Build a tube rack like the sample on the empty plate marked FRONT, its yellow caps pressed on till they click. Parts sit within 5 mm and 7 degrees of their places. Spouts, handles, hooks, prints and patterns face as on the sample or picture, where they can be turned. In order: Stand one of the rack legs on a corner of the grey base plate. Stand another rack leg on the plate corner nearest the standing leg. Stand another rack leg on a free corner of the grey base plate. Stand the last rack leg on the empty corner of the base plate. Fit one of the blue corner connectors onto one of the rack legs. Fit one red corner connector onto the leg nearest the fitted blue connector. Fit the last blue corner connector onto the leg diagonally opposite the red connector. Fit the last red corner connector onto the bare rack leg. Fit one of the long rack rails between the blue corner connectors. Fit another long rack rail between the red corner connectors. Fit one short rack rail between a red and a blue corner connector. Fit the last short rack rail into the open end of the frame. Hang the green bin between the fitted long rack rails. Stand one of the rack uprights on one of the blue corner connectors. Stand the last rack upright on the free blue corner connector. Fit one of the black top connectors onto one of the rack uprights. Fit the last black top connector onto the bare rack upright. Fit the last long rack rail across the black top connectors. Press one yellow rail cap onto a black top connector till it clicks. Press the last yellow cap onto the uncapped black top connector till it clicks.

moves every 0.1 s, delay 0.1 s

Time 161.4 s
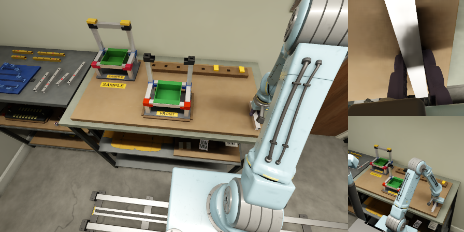C557 R592655354500600500600500492020e565534320

hold
hold
R500495499
R500488499500502500500
R499478500500506500500
R498468501500509500500
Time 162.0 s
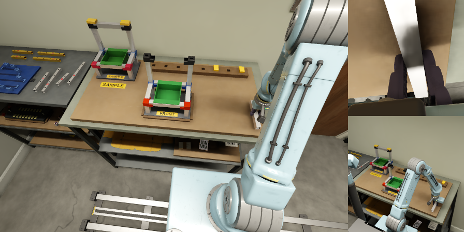C557 R592652354500600500600500490019e564532318

R493459502500513500500
R487454504500516500500
R479454507499517500500
R473458509499517501500
R466464512500517501500
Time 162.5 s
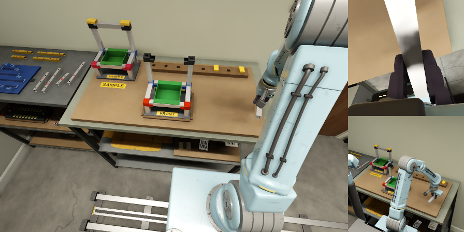C557 R586630356501600500594499465019e553523305

R462470514500516500500
R458473515500516500500
R457476515500516500500
R457477515500515500500e480499494
R456477515500515501500e480500495
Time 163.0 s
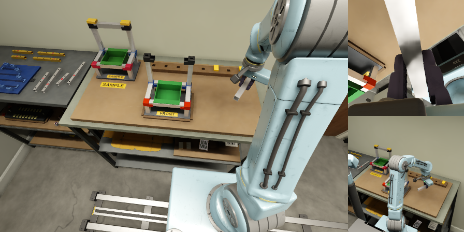C557 R565613363501600500578500438019e542519296

R456477515500516501500
R457477515500516500500
R456476516500515500500
R456476516500515500500
R457476516500516500500
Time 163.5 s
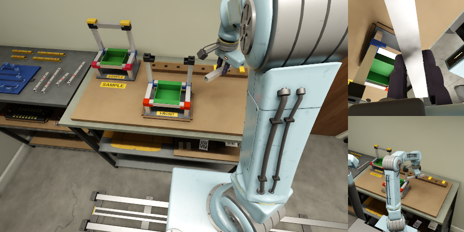C557 R540600371501600500557500418019e532519295

R457477515500516501500
R457477515500515501500
R457477515500515500500
R456479516500516500500
R457483516501516500500
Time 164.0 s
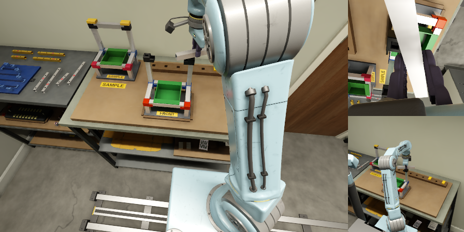C557 R515586380500600500529500404019e521523299

R459493515501517501500
R465505512500517501500
R477519509500515500500
R486527505500512500500e482512505
R493523502500508500500
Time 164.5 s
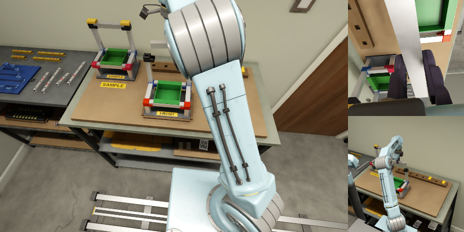C557 R495586387500600500498500400019e510532306

R498515501500504500500
R501507500
hold
hold
R500500500
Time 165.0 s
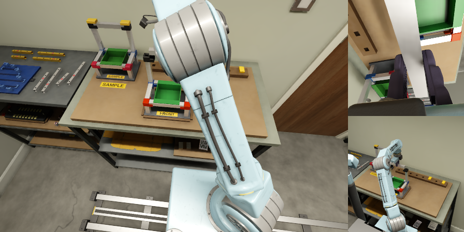C557 R494593387500600500491500400019e506534306

hold
R500504501
R501508501500501500500
R501512501
R500513500
R499513499
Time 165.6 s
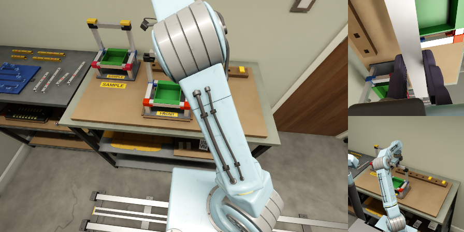C557 R494597388500600500490500401019e505535307

R500510500
R500505500
hold
hold
R500501500500500500510
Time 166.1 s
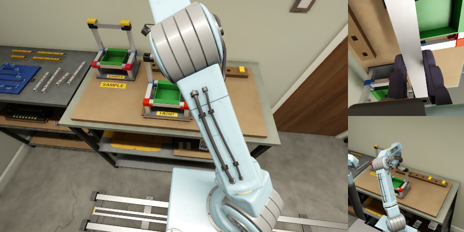C557 R494601387500600500490500401019e505535307

R500501500500500500509
hold
hold
R500497501
R500492502
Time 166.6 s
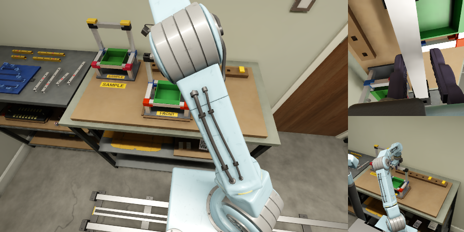C557 R494601387500600500490500401028e505535307

R501489502
R501488501500499500500
R504483502500495500500
R509477504500490500500
R519478507500485500500
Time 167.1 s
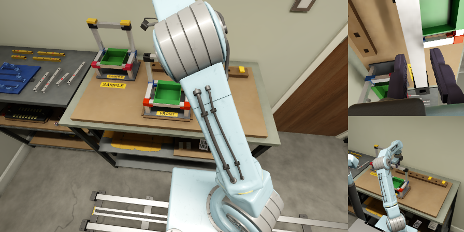C557 R495595388500600500493500400028e507534308

R530487511500482500500
R539497515500482500500
R545505518500482500500
R548511518500482500503
R548514518500482500500
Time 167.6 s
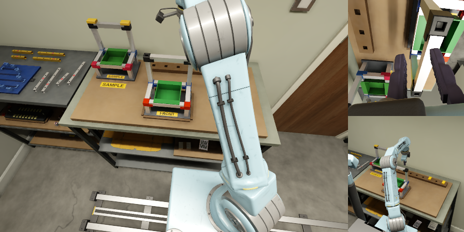C557 R512589395500600500525500403028e517533313

R549515519500482500500
R549515519500482500500
R548514519501482500505
R548514519501482500500
R549514519500483500500
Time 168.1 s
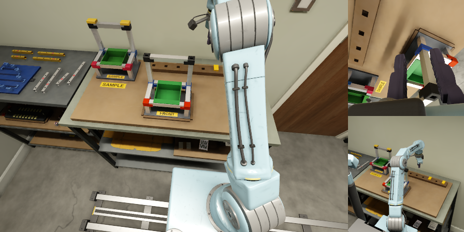C557 R539597406500600500557500418029e531538324

R550515519500483500500
R549514519500482500500
R548514519500482500500
R547517518500483500500
R546521518501482499503
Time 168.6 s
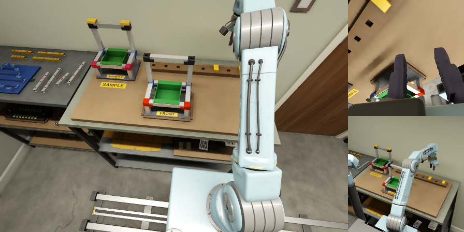C557 R566605416499600500581500441033e548548336

R542528517501481499500
R535535514500482500500
R526543511500483500500
R517550507501485500500
R508550504501487500500
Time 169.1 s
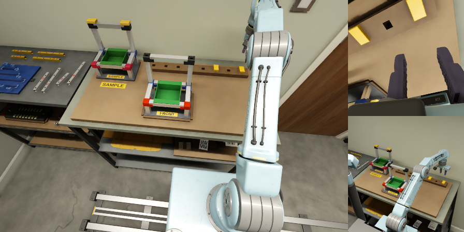C557 R587623424500600500596500472036e564565346

R502543502500490500500
R500534500500493500500
R499522500500496500500
R499511500501498500500
hold
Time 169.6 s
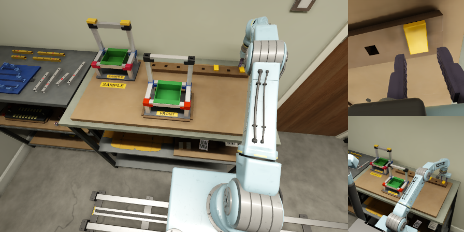C557 R590644425499600500599501489036e566573349

hold
hold
hold
R501505500500499499500
R502511500
R502513500499500500500
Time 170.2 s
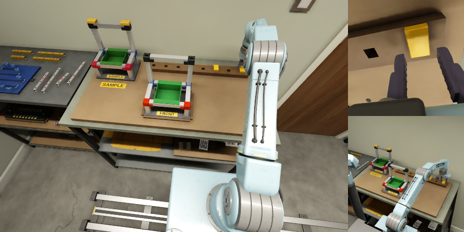C557 R590646425500600501600500490036e566573349

R502512499
R502507500
hold
R500500500
R500500500500500500481
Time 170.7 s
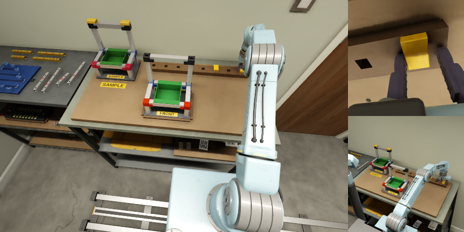C557 R591650425500600500600500490036e567576350

hold
R500500500
hold
hold
hold
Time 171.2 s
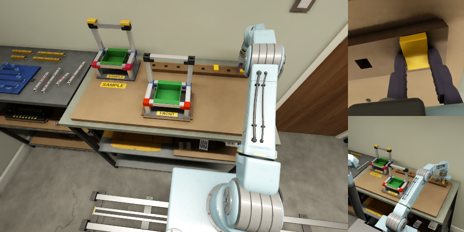C557 R591650425500600500600500490026e567575350

R500499500
R500493500
R500484500500499500500
R498472498500494500500
R495464497500488500500
R489460493500484500500
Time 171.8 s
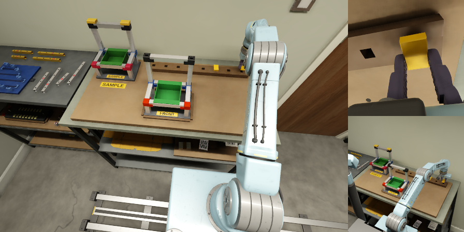C557 R590643425500600500600500494026e567572349

R484460490500482500500
R478462486500481500500e484467484
R472466483500481500500e482465481
R467470480500481500500e482464478
R465473478499482500500
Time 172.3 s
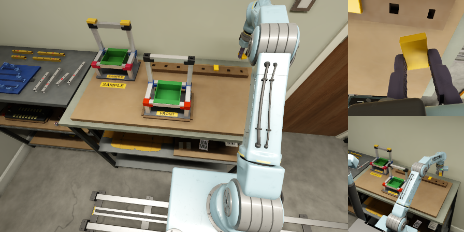C557 R580622419500600500596500528026e560555340

R462474477499482500500
R461475476500481500500
R460474476500481500500
R461475477500482500500
R461475477500481500500
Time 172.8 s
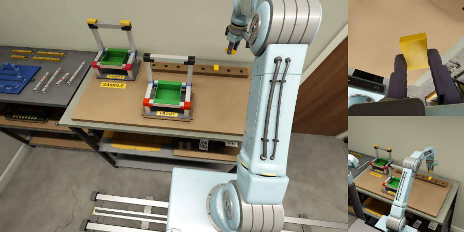C557 R559608406500600500580500560026e551537326

R460474475500481500500
R461475476499482500500
R461475476499481501500
R462476477500481501500
R463478477500482500500
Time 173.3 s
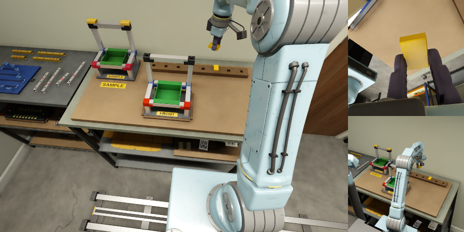C557 R537593393499600500554500584026e544527312

R463483479500482500500
R467490481500482500500
R473502484500482500500
R480513488500484500500
R489515494500489500500
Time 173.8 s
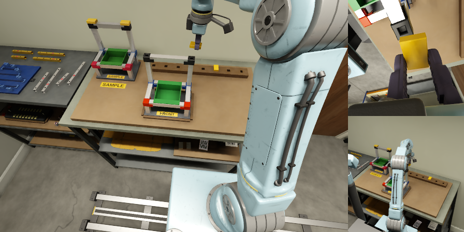C557 R519587382500600500521500598026e540522303

R496512497500494500500
R499507499
hold
hold
hold
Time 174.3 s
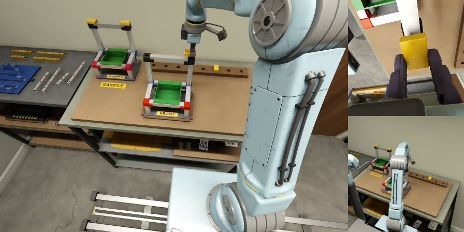C557 R516592380500600500510500599026e540522303

R500505500
R499510500499500500500
R499513500
R500513500
R500512500
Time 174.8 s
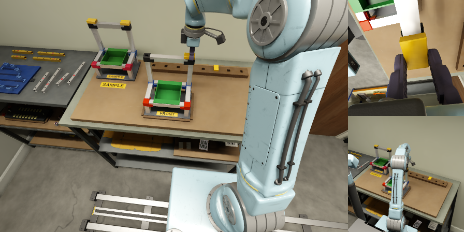C557 R515596380499600499510501599026e540522304

R500513500
hold
R500513500
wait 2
R500509500
R500505500
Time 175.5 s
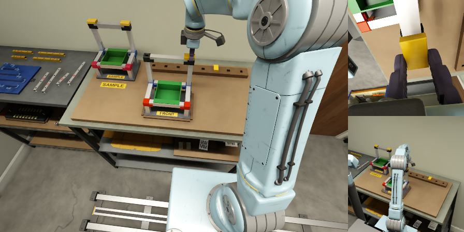C557 R515597380500600501510499599026e539522304

R500501500
R500498500
hold
R500498500
hold
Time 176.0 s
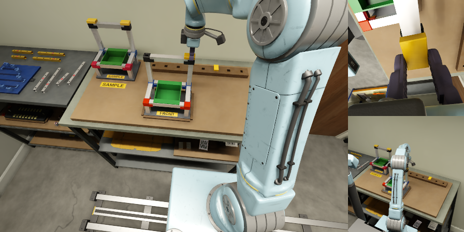C557 R516596380500600499510501599026e540522304

hold
R500503500
R500506500
R500503500
R500501500499500500510
R500501500499500500509
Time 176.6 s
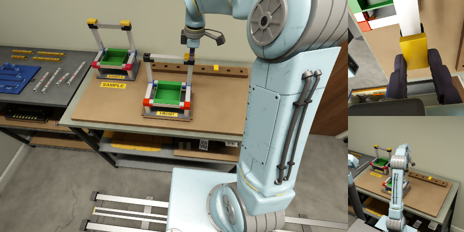C557 R515596380500600500510500599026e540522304

hold
hold
R500499500
R499495498
R499490497
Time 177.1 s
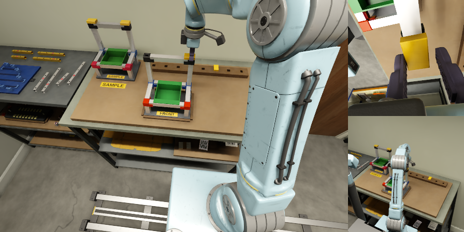C557 R516596380500600499510501599035e540523304

R500488498500502500500
R501488501500505500500
R504486505500510500500
R507485509500515500500
R511491514500518500500
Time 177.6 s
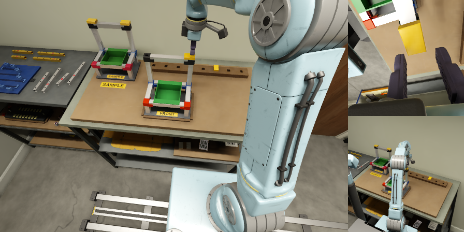C557 R517589381499600499521501598035e540522303

R514499519500519500500
R517507522500519500500
R519512523500518500500
R520516526500518500500
R521520528500518500500
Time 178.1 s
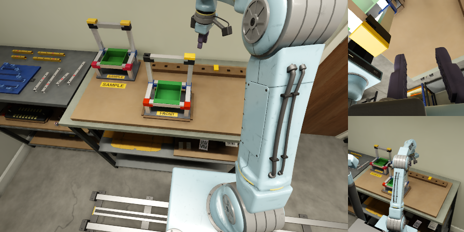C557 R525591392499600499554501584035e540526311

R521521528500518500500
R522521527501518500500
R522522528501519500500
R521522528500519500500
R522522528500519500500
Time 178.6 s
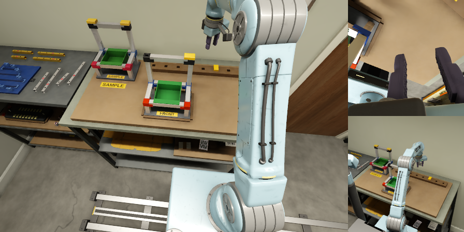C557 R537603407499600500580501560035e542536325

R522522528500518500503
R520524526500518500500
R518527525500518500500
R518531523501519500500
R516534520501518500500
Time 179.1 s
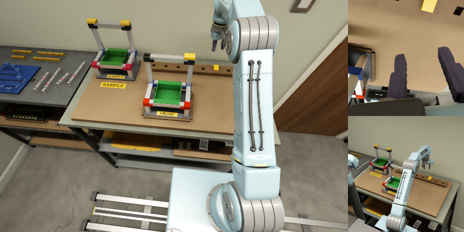C557 R548617422499600500596501529038e545552339

R512540516500518500500
R509543513500518500500
R506541509500516500500
R504536504500512500500
R501526501501508499500
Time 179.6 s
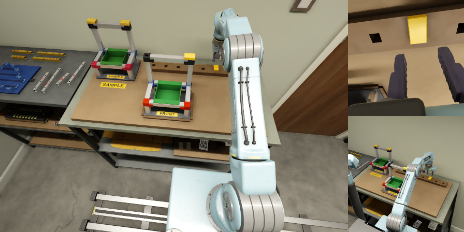C557 R554639429499600500600501496038e547568349

R500516500501505500500
R500506500500502500500
hold
hold
R499500500
hold
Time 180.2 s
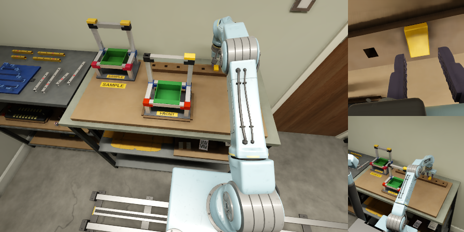C557 R554645429500600500599500490038e547571350

hold
R501505500
R501511499
R502513499
R503511500
hold
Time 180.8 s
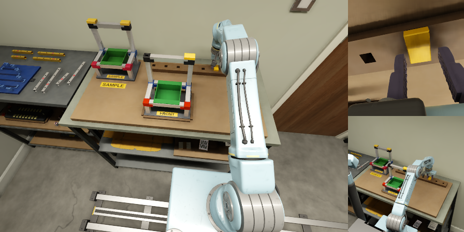C557 R554649429500600500599500490038e547572351

R500502500
hold
R500501500500500500480
hold
hold
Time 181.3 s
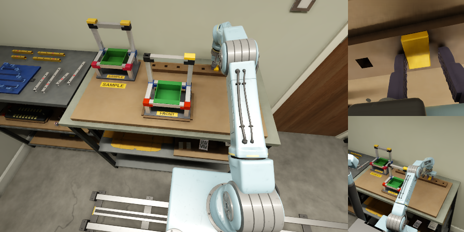C557 R555650429500600500599500490038e547573351

hold
hold
hold
hold
hold
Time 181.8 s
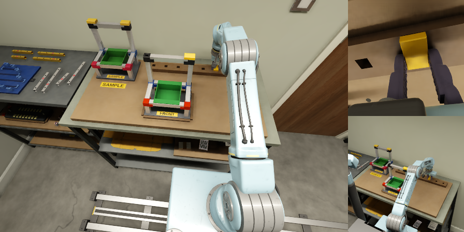C557 R555650429500600500599500490026e547573351

R500496500500500500490
R500489500
R499478499500503500500
R497467498500509500500
R492460496500515500500
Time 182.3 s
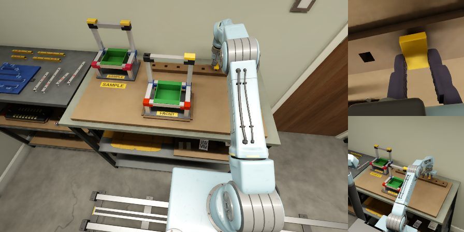C557 R555646429500600500599500488026e547571350

R485458493500518500500
R477461490500518500500
R472464487499518500500e476478484
R467468484499519500500
R462472482500519500500
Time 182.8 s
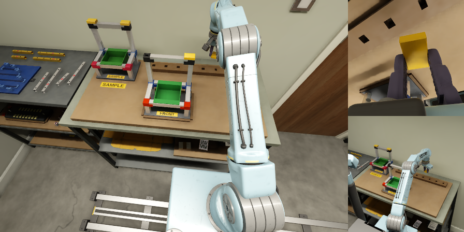C557 R545624424500600500590500457026e539559343

R459474481500518500500
R457475480500518500500
R456475480500519500500
R455475479499519500500
R457476480499518500500
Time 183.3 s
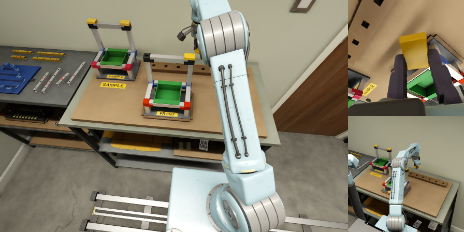C557 R522609414500600501569501428026e524547332

R458476481500518500500
R457475480500519501500
R457475480500519501500
R457476481500518500500
R457476481500518500500
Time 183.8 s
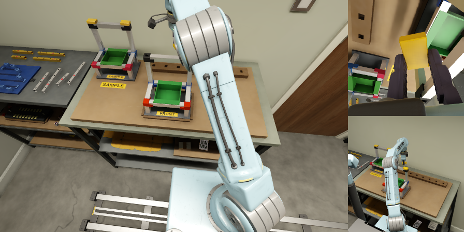C557 R498595402500600500539500408026e512542321

R459480481500519500500
R462485483500519500500
R466496486500518500500
R474509489500516500500
R483515492500513501500
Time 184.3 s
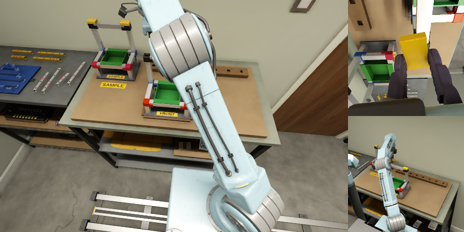C557 R476586392500600501504501400026e502542314

R492515496500508501500
R498511499
R500505500500501500500
hold
R500499500
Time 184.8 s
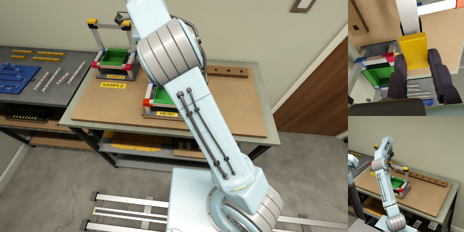C557 R471593390500600501491501400026e498543312

hold
R501501501
R501505501499500499500
R501509500
R500513500
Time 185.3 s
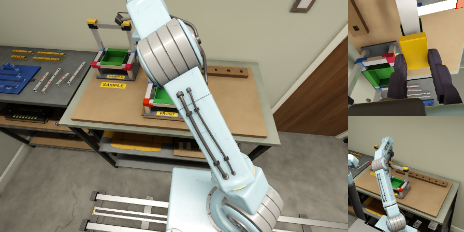C557 R471593390500600500490500400026e498544313

R500514500
R500513501
R500514501
hold
hold
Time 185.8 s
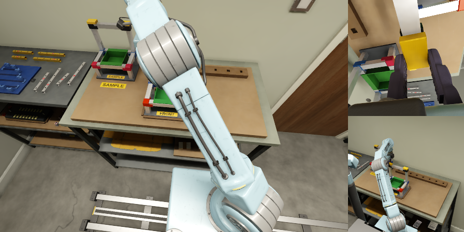C557 R471597390500600500490500400025e497544313

R499509501
R499505501
R499501500
R500498500
R500497500
hold
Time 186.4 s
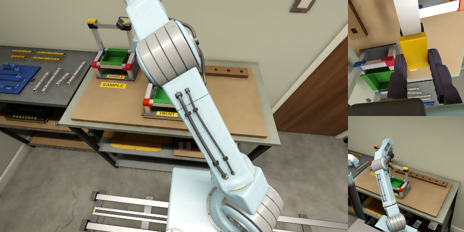C557 R472597390501600500490500400026e497544312

hold
R500501500
R500504500
R500503500
R500501500500500500510
R500500500500500500509
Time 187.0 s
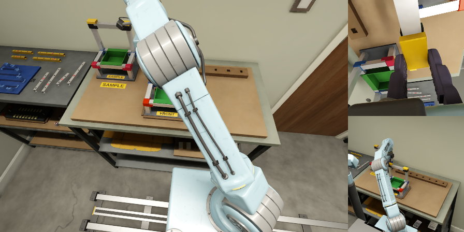C557 R471597390500600500490500400026e497544313

hold
hold
hold
R500495501
R500490502
